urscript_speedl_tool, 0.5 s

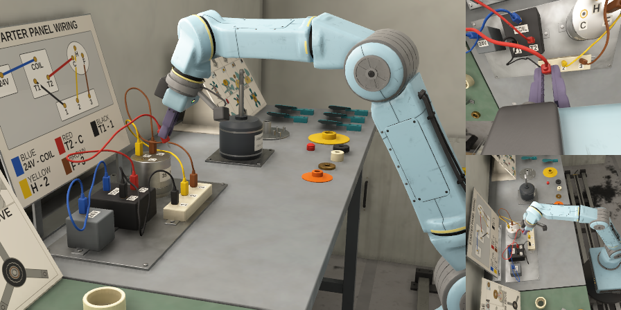R -126 309 1171, -38 92 7, 24 3 97, 12. Base. Camera 481, 0 29 96, 100 0 0

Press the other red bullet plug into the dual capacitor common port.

speedl(in_tool([0.089, 0.132, 0.082, 0.02, 0.77, -0.08]), a=5)
rq_move(255)
set_base([0.000, 0.000, 0.000])
